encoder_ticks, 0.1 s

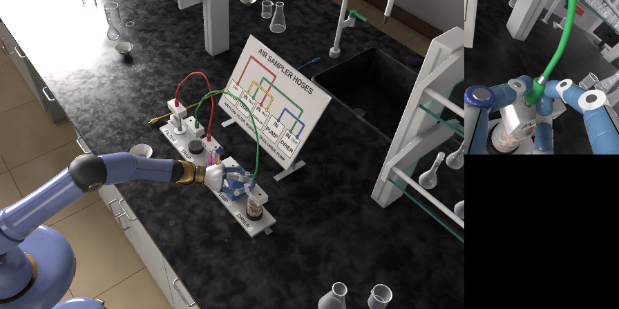R joints -13 59 17 80 46 -56 47, 802 167 995, 96 -22 -17, -21 -98 5, 9, tips 0 -18 148, 8 6 147, -6 7 147. Torso joints 542. Base. Camera 587 -695 2152, 12 64 -76, 98 -18 0
1896,2717,2236,2960,2566,1415,2582,9,0,-18,148,8,6,147,-6,7,147,542,0,0,2048

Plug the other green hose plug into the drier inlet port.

1895,2724,2233,2953,2559,1419,2581,0,0,-9,145,6,2,146,-7,2,146,542,0,0,2048
